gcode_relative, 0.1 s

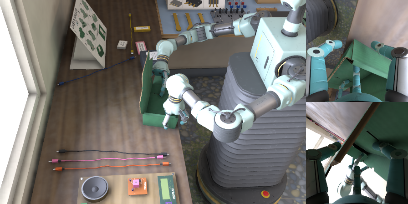R 560 -57 853, 21 85 -49, -98 19 -10, 80, tips 0 -48 146, 41 24 147, -41 24 147. L 506 137 836, 2 -8 -100, 63 78 -5, 74, tips 0 44 146, 40 -23 147, -38 -24 146. Base. Camera 691 1113 1892, -7 -72 -69, -100 7 3

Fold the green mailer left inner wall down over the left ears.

T1 G91 G1 X0.0 Y0.0 Z0.0 A0.0 B0.0 C0.0 S103.1
T2 G91 G1 X-1.8 Y0.9 Z0.7 A0.5 B-2.4 C1.2 S60.0
